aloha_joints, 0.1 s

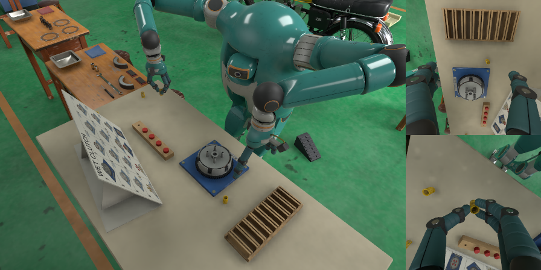R joints 78 82 -67 128 92 -80 -60, 360 -248 85, -5 5 -100, -56 83 7, 6, tips 0 -13 145, 12 11 146, -12 11 146. L joints 136 90 -121 110 -69 77 37, 427 347 205, 0 1 -100, 100 0 0, 126, tips 0 76 145, 12 -74 146, -12 -74 147. Torso joints 460. Base. Camera 882 630 848, -46 -52 -72, -76 65 1
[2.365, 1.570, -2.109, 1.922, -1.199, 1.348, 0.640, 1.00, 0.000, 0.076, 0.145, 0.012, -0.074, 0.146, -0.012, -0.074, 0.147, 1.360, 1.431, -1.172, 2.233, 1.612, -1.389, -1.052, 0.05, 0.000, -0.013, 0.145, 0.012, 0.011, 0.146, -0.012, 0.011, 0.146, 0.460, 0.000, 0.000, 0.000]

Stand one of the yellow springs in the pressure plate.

[2.361, 1.568, -2.110, 1.921, -1.199, 1.345, 0.639, 1.00, 0.000, 0.076, 0.145, 0.012, -0.073, 0.146, -0.012, -0.073, 0.146, 1.435, 1.259, -1.177, 2.188, 1.606, -1.453, -0.947, 0.00, 0.000, -0.001, 0.140, 0.012, 0.003, 0.143, -0.012, 0.002, 0.143, 0.461, 0.000, 0.000, 0.000]
